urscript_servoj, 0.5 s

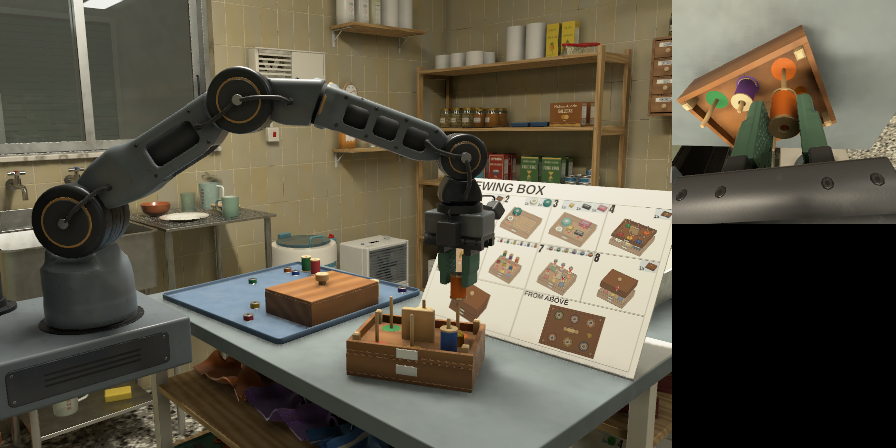R joints 42 50 61 0 69 -55, 497 -396 140, 0 0 -100, 22 -97 0, 25. Torso joints 540. Base. Camera -229 -947 381, 64 75 -17, 76 -65 -2
servoj([0.7355, 0.8743, 1.0699, -0.0039, 1.1965, -0.9590])
rq_move(186)
set_torso([0.540])
set_base([0.000, 0.000, 0.0000])

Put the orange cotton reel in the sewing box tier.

servoj([0.7333, 0.8974, 1.0820, -0.0079, 1.1618, -0.9552])
rq_move(195)
